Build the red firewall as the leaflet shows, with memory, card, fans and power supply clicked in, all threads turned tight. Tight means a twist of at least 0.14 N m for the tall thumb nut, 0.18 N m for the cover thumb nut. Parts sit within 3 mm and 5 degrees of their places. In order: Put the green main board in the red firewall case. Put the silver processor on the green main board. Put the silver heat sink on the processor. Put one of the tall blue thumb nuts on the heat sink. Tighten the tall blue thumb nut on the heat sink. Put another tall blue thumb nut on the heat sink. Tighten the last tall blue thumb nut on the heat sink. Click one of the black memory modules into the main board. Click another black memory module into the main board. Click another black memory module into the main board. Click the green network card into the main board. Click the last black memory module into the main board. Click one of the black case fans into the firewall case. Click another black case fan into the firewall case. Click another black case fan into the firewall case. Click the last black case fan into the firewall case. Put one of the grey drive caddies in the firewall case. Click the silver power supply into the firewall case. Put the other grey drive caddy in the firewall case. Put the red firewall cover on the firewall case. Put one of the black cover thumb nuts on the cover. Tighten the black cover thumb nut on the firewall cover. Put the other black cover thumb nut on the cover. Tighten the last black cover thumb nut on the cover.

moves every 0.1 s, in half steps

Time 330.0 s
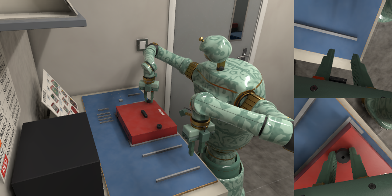C527 R503656538502600499596498472025e509596610 L547645415500600500592500539032e612600383

R502500498500614498500
R500500498500616498500
R500500498500616498500
R500500498500616500500
R500500498500616500500
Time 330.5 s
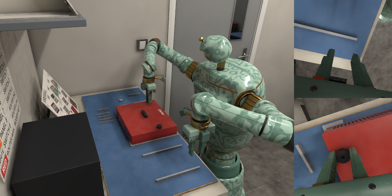C527 R503656538502600499521499402025e511589609 L547645415500600500592500539032e612600383

R500500498500618500500e506484496
R500500500500610500500e500502500
R500500500500568500500
R500500500500528500500
hold
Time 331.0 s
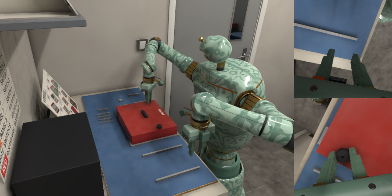C527 R503656538503600499460500409024e512587608 L547645415500600500592500539032e612600383

hold
R500500500500532500500
R500500500500562500500
R500500500502574500500
R502500500502570500500
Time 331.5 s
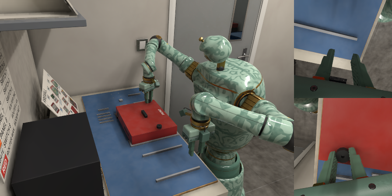C527 R503656538503600499426501433023e513584608 L547645415500600500592500539032e612600383

R502500500500548500500
hold
hold
hold
R500500500500504500510
R500500500500504500509
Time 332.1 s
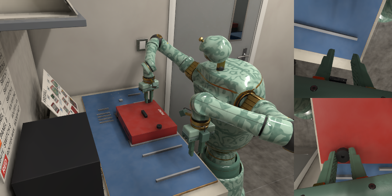C527 R503656538502600499418501443023e514582607 L547645415500600500592500539032e612600383

hold
hold
R502490500
R502474502500498500500
R494462514500484500500
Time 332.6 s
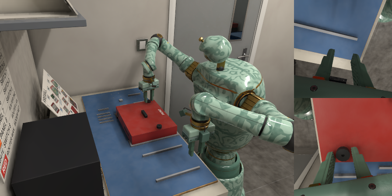C527 R503654538502600499417501444032e515581607 L547645415500600500592500539032e612600383

R481460534500460500500e507532540
R471466553500438500500e507552552
R462478565500424500500
R466484561500426500538
R477490545500444502500
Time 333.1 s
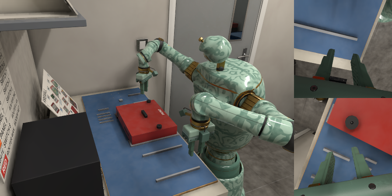C527 R495646551502600498458499409047e518591620 L547645415500600500592500539032e612600383

R485496528500468502500
R494498512502486500500
hold
hold
R502500500
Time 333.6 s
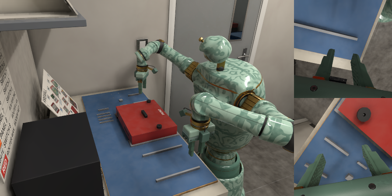C527 R493645554502600499473499404070e519594622 L547645415500600500592500539032e612600383

hold
hold
hold
hold
hold
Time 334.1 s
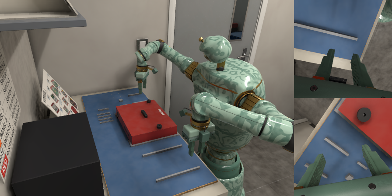C527 R493646554502600499473499404070e519594622 L547645415500600500592500539032e612600383

hold
hold
hold
hold
hold
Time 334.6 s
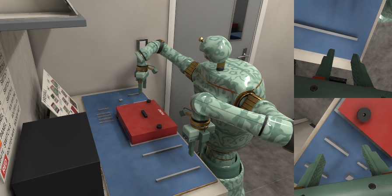C527 R493646554502600499473499404070e519594622 L547645415500600500592500539032e612600383

done
